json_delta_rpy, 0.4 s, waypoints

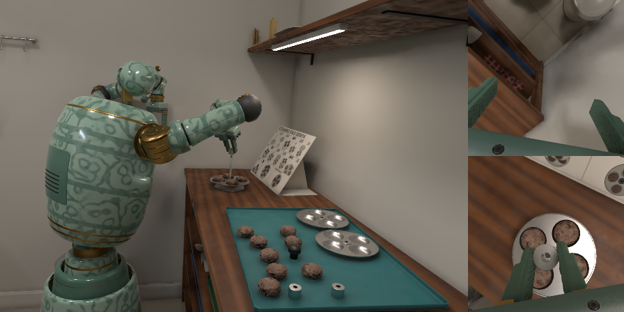R 598 -102 179, 49 8 -87, 17 -98 0, 26. L 445 263 241, 0 0 -100, 0 100 0, 110. Base. Camera -511 -1144 450, 72 67 -19, 69 -72 6

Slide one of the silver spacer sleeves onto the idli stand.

{"right": {"position": {"x": 1.9, "y": 0.3, "z": -7.5}, "rotation": {"roll": 0.0, "pitch": -0.1, "yaw": 0.0}, "grip": 0.19}, "left": {"position": {"x": -0.1, "y": -0.1, "z": 0.0}}, "base": {"forward": 0.0, "left": 0.1, "turn_left": 0.0}}
